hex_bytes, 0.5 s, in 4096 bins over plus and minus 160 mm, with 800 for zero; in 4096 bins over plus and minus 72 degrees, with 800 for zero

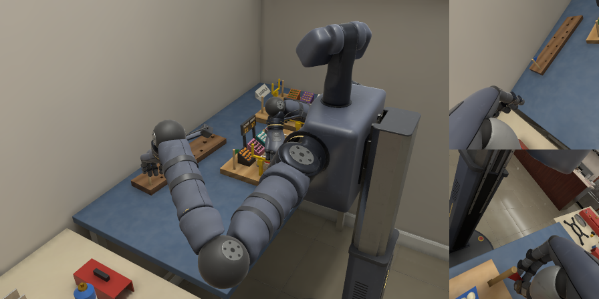R 173 867 1270, 1 100 -5, -4 -5 -100, 0, tips 15 40 124, 24 55 125, 6 53 126, -10 43 56, -22 42 51. L -175 653 906, 0 100 0, 48 0 -88, 96, tips 15 9 124, 21 -103 125, 4 -103 125, -12 -104 122, -27 -99 105. Base. Camera 976, -2 53 85, 100 3 0

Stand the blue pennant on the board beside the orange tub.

800800800800800800D487FF7898068008548018018728028027E084D8027EA83D800800800800800800000800800800800800800800800800800800800800800800800800800
